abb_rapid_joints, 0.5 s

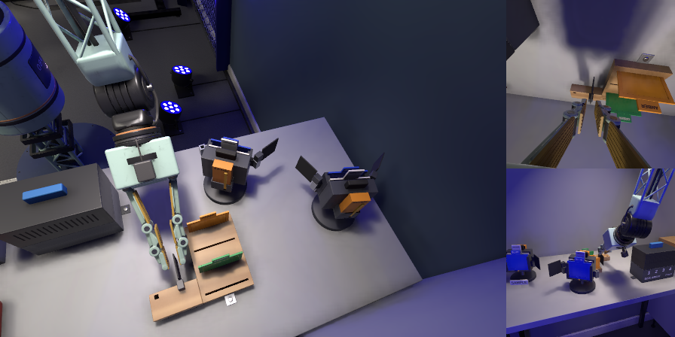R joints 53 48 118 -135 43 -13, 435 -808 93, 0 -81 -59, 100 0 0, 22. Torso joints 153. Camera 491 -982 714, 25 44 -86, 94 -34 10
MoveAbsJ [53.0,47.5,118.1,-134.7,42.9,-12.6], vmax, fine, tool0;
g_MoveTo 22.0;
Set_torso [153.0];

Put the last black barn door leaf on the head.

MoveAbsJ [53.6,50.0,116.4,-135.9,43.1,-11.8], vmax, fine, tool0;
